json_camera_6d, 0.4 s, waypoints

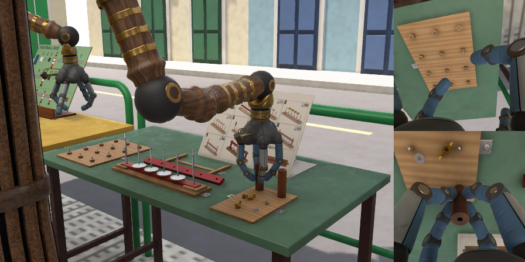R 192 138 1384, 2 97 24, -4 -24 97, 21, tips 0 -19 178, 20 0 178, 0 21 178, -20 0 178. L -487 -88 1797, 2 97 24, -99 -1 13, 55, tips 0 38 168, 146 0 157, 0 -37 168, -146 0 157. Base. Camera 520, -2 -97 -24
{"right": {"position": [0.192, 0.138, 1.384], "rotation": [-0.999, 0.030, -0.037, -0.043, -0.239, 0.970], "gripper": 0.021, "thumb": [0.000, -0.019, 0.178], "index": [0.020, 0.000, 0.178], "middle": [0.000, 0.021, 0.178], "ring": [-0.020, 0.000, 0.178]}, "left": {"position": [-0.487, -0.088, 1.797], "rotation": [-0.128, 0.242, -0.962, -0.992, -0.011, 0.129], "gripper": 0.055, "thumb": [0.000, 0.038, 0.168], "index": [0.146, 0.000, 0.157], "middle": [0.000, -0.037, 0.168], "ring": [-0.146, 0.000, 0.157]}, "base": [0.000, 0.000, 0.000]}

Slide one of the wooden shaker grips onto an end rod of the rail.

{"right": {"position": [0.184, 0.099, 1.375], "rotation": [-0.999, 0.030, -0.037, -0.043, -0.240, 0.970], "gripper": 0.006, "thumb": [0.000, -0.010, 0.173], "index": [0.005, 0.000, 0.170], "middle": [0.000, 0.005, 0.170], "ring": [-0.005, 0.000, 0.170]}, "left": {"position": [-0.487, -0.088, 1.797], "rotation": [-0.128, 0.242, -0.962, -0.992, -0.010, 0.129], "gripper": 0.056, "thumb": [0.000, 0.038, 0.168], "index": [0.147, 0.000, 0.157], "middle": [0.000, -0.037, 0.168], "ring": [-0.146, 0.000, 0.157]}, "base": [0.000, 0.000, 0.000]}
